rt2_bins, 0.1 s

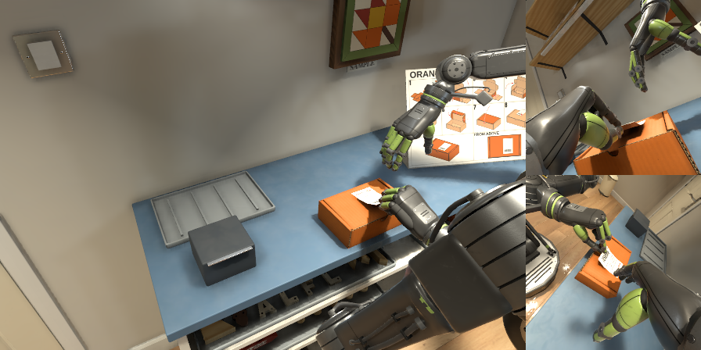R 455 -123 140, 0 -9 -100, -3 100 -9, 96, tips 15 -12 123, 21 106 124, 4 107 126, -13 107 122, -28 104 102. L 397 5 94, 87 5 -49, -48 -18 -86, 0, tips 16 -33 123, 18 -44 123, 6 -45 63, -10 -43 56, -22 -42 51. Base. Camera -57 514 620, 75 -33 -58, -42 -91 -4

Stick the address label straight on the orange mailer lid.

0 128 128 128 128 128 128 0 128 128 128 128 128 128 128 128 128 128 128 128 128 128 128 128 128 127 128 128 128 255 128 128 128 128 128 128 128 128 128 128 128 128 128 128 128 128 128 128
